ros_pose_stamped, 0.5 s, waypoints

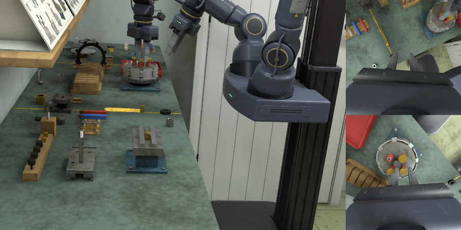R 508 14 112, 0 0 -100, -70 72 0, 24. L 429 237 194, 36 -22 -91, -51 -86 1, 30. Base. Camera 606 1759 507, -12 -94 -33, -99 11 7
right_pose: {position: {x: 0.5080, y: 0.0143, z: 0.1120}, orientation: {x: 0.377, y: -0.926, z: 0.000, w: 0.002}}
right_gripper: {position: 0.0245}
left_pose: {position: {x: 0.4286, y: 0.2375, z: 0.1945}, orientation: {x: 0.942, y: -0.258, z: 0.207, w: 0.060}}
left_gripper: {position: 0.0300}
base: {forward: 0.0000, left: 0.0000, turn_left: 0.000}

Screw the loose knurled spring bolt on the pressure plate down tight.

right_pose: {position: {x: 0.5077, y: 0.0148, z: 0.1123}, orientation: {x: 0.319, y: -0.948, z: 0.001, w: 0.003}}
right_gripper: {position: 0.0005}
left_pose: {position: {x: 0.4286, y: 0.2376, z: 0.1943}, orientation: {x: 0.942, y: -0.258, z: 0.207, w: 0.060}}
base: {forward: 0.0000, left: 0.0002, turn_left: 0.000}
